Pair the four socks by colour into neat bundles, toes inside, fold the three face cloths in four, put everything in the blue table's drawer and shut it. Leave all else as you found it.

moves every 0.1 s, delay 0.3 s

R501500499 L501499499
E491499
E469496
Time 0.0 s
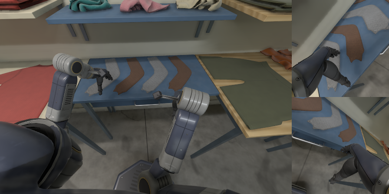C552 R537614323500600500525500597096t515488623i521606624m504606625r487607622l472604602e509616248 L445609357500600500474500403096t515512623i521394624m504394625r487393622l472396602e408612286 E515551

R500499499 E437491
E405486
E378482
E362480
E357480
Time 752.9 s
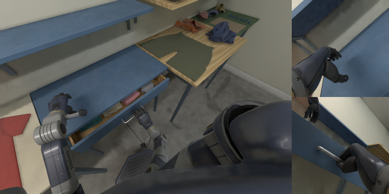C556 R482669329437534570478406526000t515542622i521548625m505545623r488549619l472555609e510622240 L402627322478588542540547422068t515495624i521412626m504412625r488411621l473411609e445634216 E482556

R491498511t505532482
R494498508501501500500
R496498505
R498497503
hold
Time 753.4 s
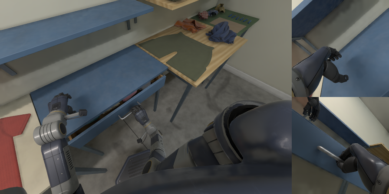C556 R476669335436531571480405524000t515542622i521549625m505545623r488549619l472555609e511623245 L402627322478588542540547422068t515495624i521412626m504412625r488411621l473411609e445634216 E482556

R500497501500500501500
hold
hold
hold
R500498501
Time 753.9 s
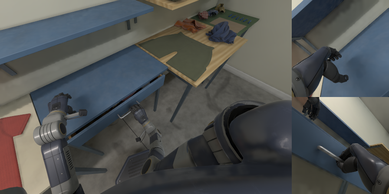C556 R475669337437531571480405523000t515542622i521549625m505545623r488549619l472555608e511623246 L402627322478588542540547421068t515495624i521412626m504412625r488411621l473411609e445633216 E482556

R498498503
R497497504499501499500
R496497504
R496497504e502501500
R496497505e504502500
R496497504e502501500
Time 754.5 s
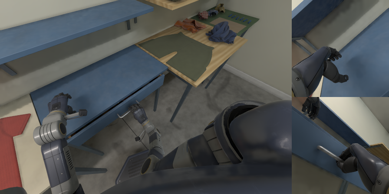C556 R474669338438531572480405524000t515542622i521549625m505545623r488549619l472555608e510623247 L402627322478588542540547422068t515495624i521412626m504412625r488411621l473411609e445633216 E482556

R496497504500501500500e501501500
R496497504
R496497504499501499500
R496497504
R496497504
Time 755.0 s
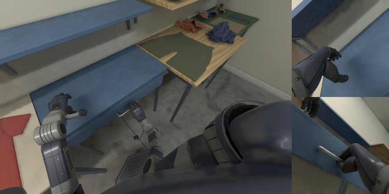C556 R472669340438531572480405524000t515542622i521549625m505545623r488549619l472555608e512624247 L402627322478588542540547421068t515495624i521412626m504412625r488411621l473411609e445633216 E482556

R496497504
R496497505500501500500
R496497505
R496497504
R496497504499501500500
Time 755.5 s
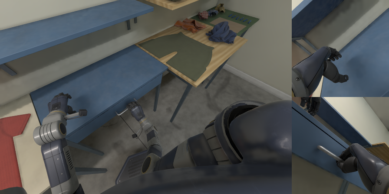C556 R470669343439533572480405525000t515542622i521549625m505545623r488549619l472555609e511624249 L402627322478588542540547422068t515495624i521412626m504412625r488411621l473411609e445633216 E482556

R496497505
R496497505e500500501
R496497504500501499500e502501500
R496497504e501500500
R496497504e500500501
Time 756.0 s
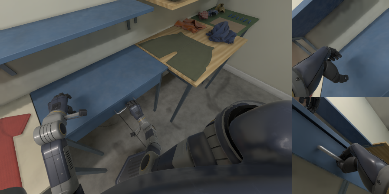C556 R468669345440533573480406526000t515542622i521549625m505545623r488549619l472556609e510624251 L402627322478588542540547422068t515495624i521412626m504412625r488411621l473411609e445633216 E482556

R496497504499501500500e499500501
R496497504
R496497505
R495497505
R495496504500501500500
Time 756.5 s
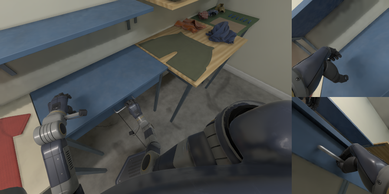C556 R466669348441534573479406527000t515542622i521549625m505545623r488549619l472556609e511624251 L402627322478588542540547422068t515495624i521412626m504412625r488411621l473411609e445634216 E482556

R496496504
R496496504499501500500
R495496505e499500501
R495496505e505503500
R496496504500501499500e508505499
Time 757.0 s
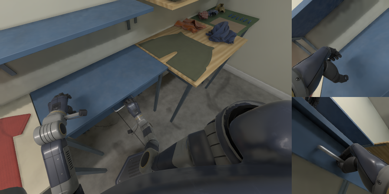C556 R464669350442535574479406527000t515542622i521549625m505545623r488549619l472556609e509624254 L402627321478588542540547421068t515495624i521412626m504412625r488411621l473411609e445633216 E482556

R496496504e511506499
R496496504e513507499
R497496502e508504499
Re503501499
hold
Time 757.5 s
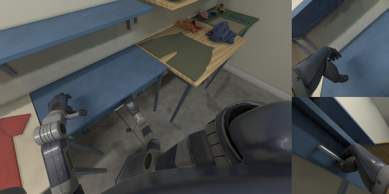C556 R462669352443536574478407528000t515542622i521549625m505545623r488549619l472555608e513626254 L402627321478588542540547422068t515495624i521412626m504412625r488411621l473411609e445633216 E482556

R499496500
hold
Rt504523489i499489495m500500499r500504501l500504501
R498495500t501501499i500506500m499508500r500513502l498509501
Rt500484502i501517501m499520503r500518502l500515501
Rt500481502i499518501m499523503r500514501l500512500
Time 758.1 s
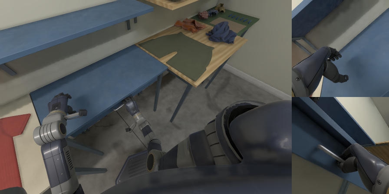C556 R461669353443536574478407528000t515542622i521548625m505545623r488549619l472555608e516627254 L402627321478588542540547421068t515495624i521412626m504412625r488411621l473411609e445633216 E482556

R500497499t501482502i500517502m500515502r500509500l500509500
R500498499t500492501i500519503m500513502l500504500
R500499499t500499500i499518502m500511502
R500499498i499518502m500510502
R501498498500501500500i499517502m500508502
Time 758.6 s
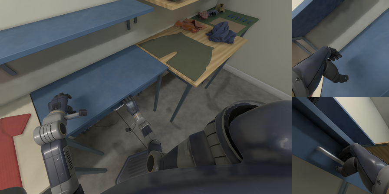C556 R461668353443535574479407528023t515523625i521559623m504564624r488568621l472571609e515627254 L402626322478588542540547422068t515495624i521412626m504412625r488411621l473411609e444633216 E482556

R501498498i500515502
R501499498
R501499499m500501500
R501499499m500499500
Ri501507501
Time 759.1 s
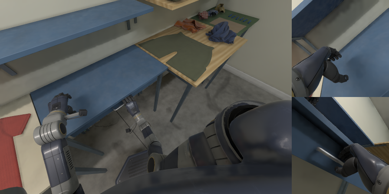C556 R462667351444535575479407528033t515524624i520572625m504574626r488570621l472572609e516627251 L402627322478588542540547422068t515495624i521412626m504412625r488411621l473411609e445634216 E482556

Ri501505501m500498499
Ri501504501m500497499
Ri501502501m500497499
Ri501501501e494498501
Ri500501501e487494502
Ri500500501e484492504
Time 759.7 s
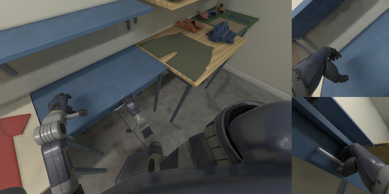C556 R463667351444535575479406528033t515524624i521574626m504571625r488570621l472572609e516627251 L402627322478588542540547422068t515495624i521412626m504412625r488411621l473411609e444634216 E482556

Ri500499500e483491505
R500501499e487493504 L501499499
R502501498i500498500e495497500 L501498499
R506501495i500498499e501500495 L501495499
R509502490i500497499 L501492499
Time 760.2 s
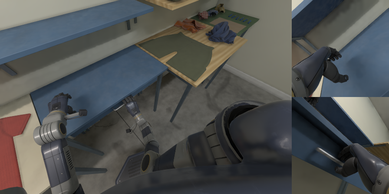C556 R463667351444535575479406528032t515524624i521573626m504569625r488570621l472572609e510624252 L402627322478588542540547422068t515495624i521412626m504412625r488411621l473411609e445633216 E482556

R512502486500499500500 L501491499
R514501485 L501490499
R514500485 L501489499
R515500485499500500500 L501489499
R515499485499500499500 L501489499
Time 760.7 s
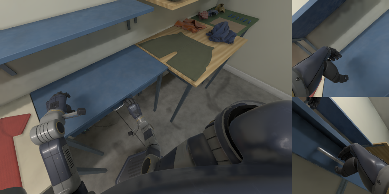C556 R466668347444536575478407528030t515524624i521570625m504570625r488570621l472572609e511624249 L402624321478588542540547422068t515495624i521412626m504412625r488411621l473411609e447634219 E482556

R515499484e499496487 L501489499
R515499484 L501489499
R515499485499500500500 L501489499
R515499486 L501489499
R516499486499500499500 L502489498
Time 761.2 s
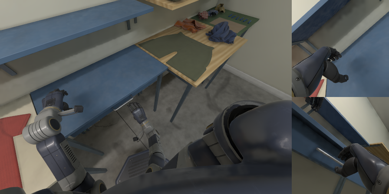C556 R475668337444537574478407529030t515524624i521569625m504570625r488570621l472572609e512623240 L402618321479588542540547422068t515495624i521412626m504412625r488411621l473411609e453634227 E482556

R516499486499500499500 L502490498
R516498485499500499500 L502490498
R515498486 L502490499
R513498488499500499500 L502491499
R511498492 L501494499
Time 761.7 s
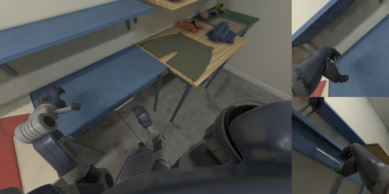C556 R484668330444539573476408531030t515524624i521569625m504570625r488570621l472572609e513621234 L403612321478588542540547422068t515495624i521412626m504412625r488411621l473411609e457633235 E482556

R507498495 L501496499
R504499497 L501497499
hold
hold
R500499499
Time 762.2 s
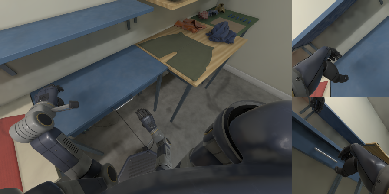C556 R489667325445541573475409532030t515524624i521569625m504570625r488570621l472572609e513619229 L403609321478588542540547422068t515495624i521412626m504412625r488411621l473411609e460632241 E482556

hold
hold
hold
hold
hold
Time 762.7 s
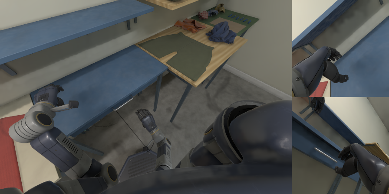C556 R489667325445541573475409532030t515524624i521569625m504570625r488570621l472572609e513619229 L403609321478588542540547422068t515495624i521412626m504412625r488411621l473411609e460632241 E482556

hold
hold
hold
hold
hold
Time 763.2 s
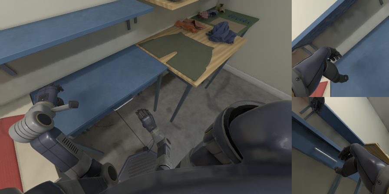C556 R489667325445541573475409532030t515524624i521569625m504570625r488570621l472572609e513619229 L403609321478588542540547422068t515495624i521412626m504412625r488411621l473411609e460632241 E482556

done
